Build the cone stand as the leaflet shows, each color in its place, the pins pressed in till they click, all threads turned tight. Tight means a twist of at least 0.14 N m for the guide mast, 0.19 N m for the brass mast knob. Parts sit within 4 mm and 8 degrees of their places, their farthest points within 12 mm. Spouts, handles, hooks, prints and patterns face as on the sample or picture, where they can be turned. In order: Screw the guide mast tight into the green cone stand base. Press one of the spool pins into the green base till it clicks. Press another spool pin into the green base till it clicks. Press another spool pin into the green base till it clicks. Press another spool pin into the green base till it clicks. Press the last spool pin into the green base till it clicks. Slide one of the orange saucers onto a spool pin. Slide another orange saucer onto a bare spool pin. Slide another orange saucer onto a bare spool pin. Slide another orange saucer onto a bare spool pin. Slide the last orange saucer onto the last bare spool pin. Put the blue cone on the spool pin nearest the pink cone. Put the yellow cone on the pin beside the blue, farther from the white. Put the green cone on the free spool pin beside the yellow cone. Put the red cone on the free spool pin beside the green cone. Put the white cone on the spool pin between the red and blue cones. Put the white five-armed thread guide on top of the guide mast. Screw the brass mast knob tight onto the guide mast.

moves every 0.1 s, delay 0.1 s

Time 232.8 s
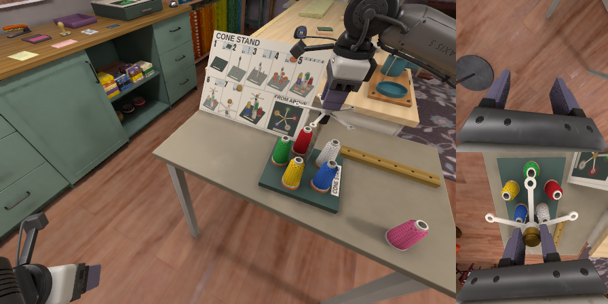C547 R559565350500600500526500597027e623544305 L426613272495595532599501514066e376557196 E468547

hold
hold
R500500500500496500500
R500500500500477500500
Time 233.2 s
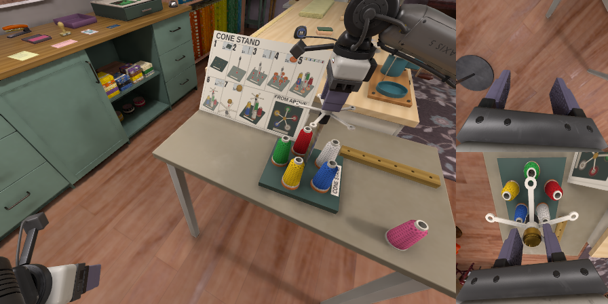C547 R559565350500600500525500597036e623544305 L426613272495595532599501514066e376558196 E468547

R500500500500456500500e500500500
R500500500500445500500
R500500500500442500500
R500501500500442500500
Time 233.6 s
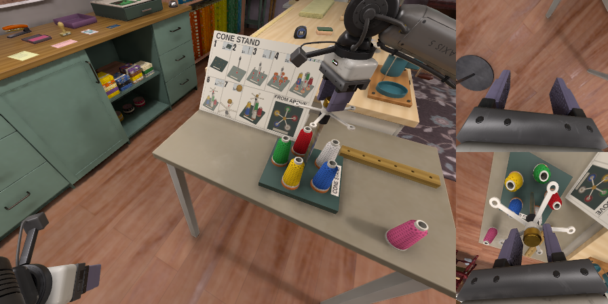C547 R559565350500600500474500597036e623545306 L426613272495595532599501514066e376558196 E468547

R500500500500442500500e500502501
R500500500500442500500
R499500500500442500500
R500501500500442500500e500501500
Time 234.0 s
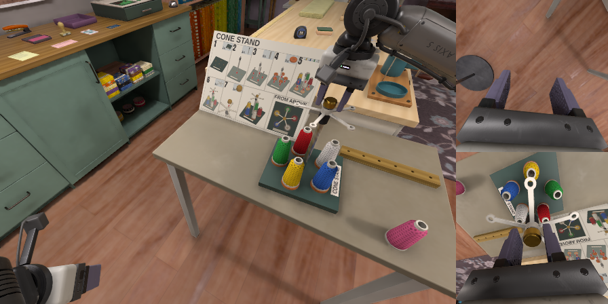C548 R558568350500600500411500546036e621549306 L425616271495595532599501514066e375560194 E468547

R500500500501442500500
R500499500501442501500
R500500500500443500500
R500500500500442500500e500502501
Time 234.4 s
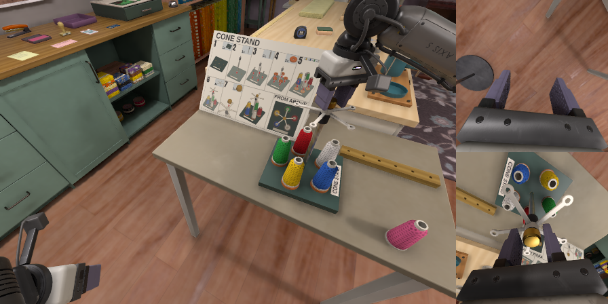C547 R559565350499600500406500466036e622547307 L426613272495595532599501514066e376558196 E468547

R500500500500442500500
R500500500500442500500
R500501500500442500500e500501500
R500500500500442500500
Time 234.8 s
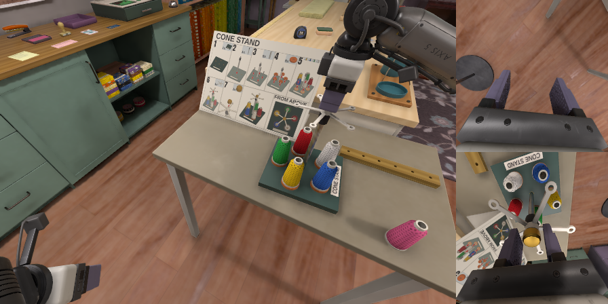C548 R557568350500600500462500408036e621551307 L425616271495595532599501514066e375560194 E468547

R500499500500442500500
R500500500500442500500
R500500500500442500500e501501500
R500500500500442501500
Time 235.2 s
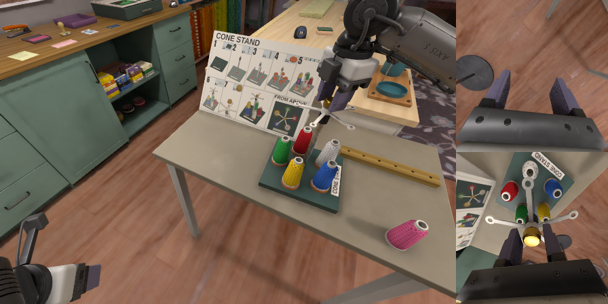C547 R559565350500600500542500409036e622549308 L426613272495595532599501514066e376558196 E468547

R500500500500442501500
R500501500500442500500
R500500500501442500500e500501500
R500500500501442500500
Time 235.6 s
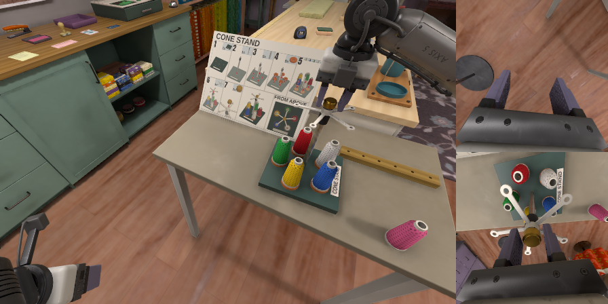C548 R557568350499600500595500470036e621553308 L425616271495595532599501514066e375560194 E468547

R500499500500442500500
R500500500500442500500
R500500500500446500500e500500500
R500500500500465500500
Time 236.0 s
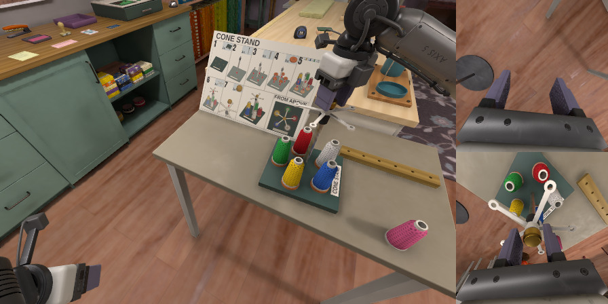C548 R557568350499600500587501550036e620554308 L425616271495595532599501514066e375560194 E468547

hold
R500500500
R500501500500500500487
hold
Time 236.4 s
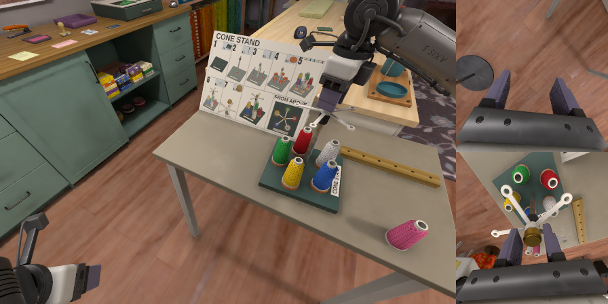C548 R557568350499600500567501574036e620554308 L425616271495595532599501514066e375560194 E468547

R500500500
hold
hold
hold
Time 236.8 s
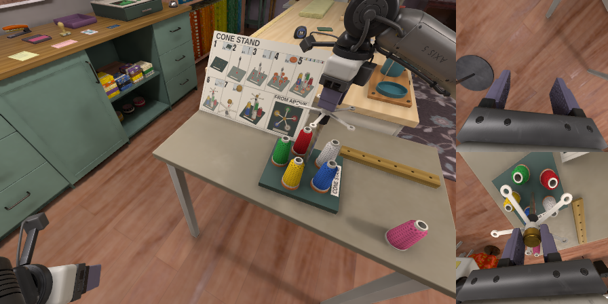C548 R557568350499600500567501574028e621554308 L425616271495595532599501514066e375560194 E468547

R500500500500504500500
R500500500500523500495
R500500500500544500500
R500500499500556500500
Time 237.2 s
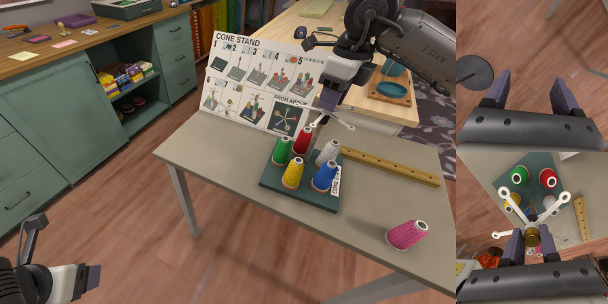C548 R557568350499600500576501565027e621554308 L425616271495595532599501514066e375560194 E468547

R500500499500558500500e501496498
R500500500499558500500
R500500500499558500500
R500500499499559500500
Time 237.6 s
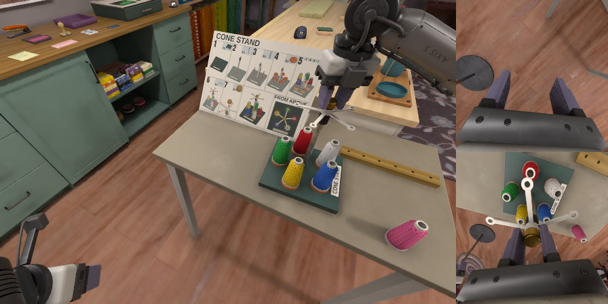C548 R558568350499600500599501490027e621553308 L425616271495595532599501514066e375560194 E468547

R500500499499559500500e500496499
R500500499499558500500
R500500499499558500500
R500500499499558500500
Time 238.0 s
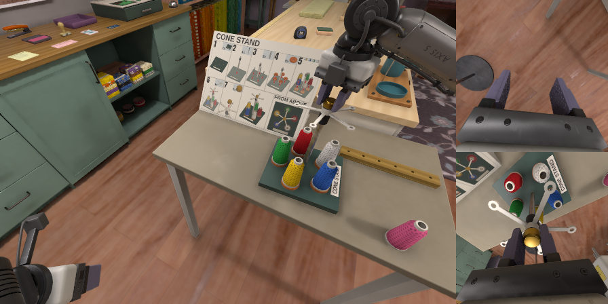C548 R558568350500600501559501419027e621552307 L425616271495595532599501514066e375560194 E468547

R499500499499558500500e500497499
R499500500499558501500
R500500500499559501500
R500500499499559501500e500497499
